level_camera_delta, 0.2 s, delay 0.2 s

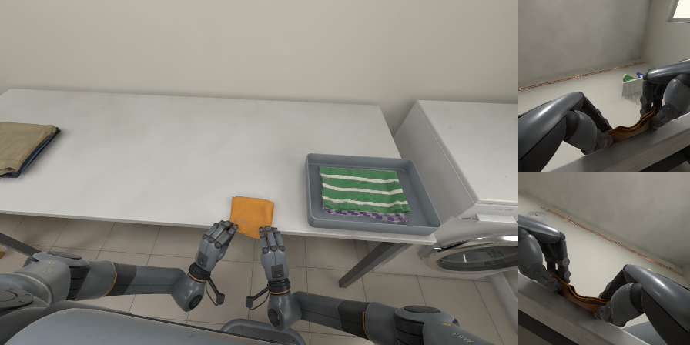R 16 652 285, -18 16 97, 1 -99 16, 1, tips 17 34 125, 24 51 125, 6 52 126, -13 47 121. L -81 649 294, 56 12 82, -2 99 -14, 0, tips 17 -36 125, 24 -53 126, 6 -53 125, -13 -48 121. Base. Head 9 52. Camera 1466, 0 78 62, 100 0 0

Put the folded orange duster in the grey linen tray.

R500486503490500501499t501516496i499493497m500493497r500501500 L501485504489500502499t502477491i499515494m500507497r500499500 B500500500
